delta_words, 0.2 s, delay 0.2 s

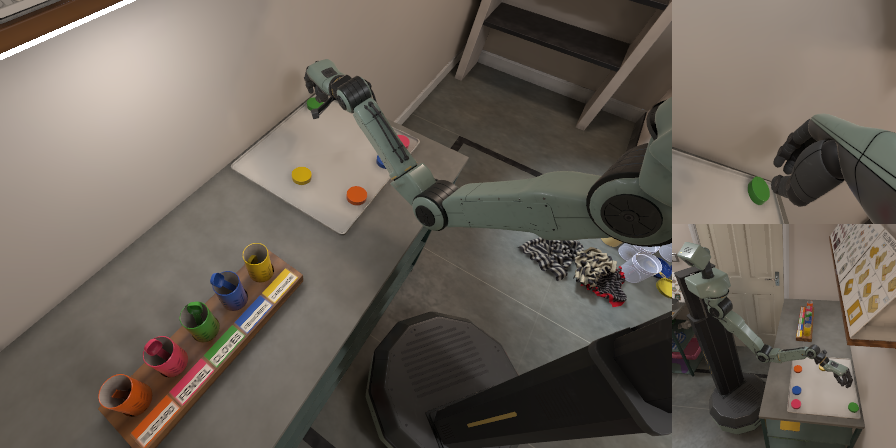R -33 692 953, -12 86 50, -45 -49 74, 12, tips 20 40 148, 31 72 150, 8 72 150, -14 49 80. Base. Camera 822, 3 83 56, 100 -4 0

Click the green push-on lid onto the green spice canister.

R left 9 down 32 away 80 tipaway 1 cw 6 tipleft 8 open 1t500500500i500501500m500500500r500500500 B500500500
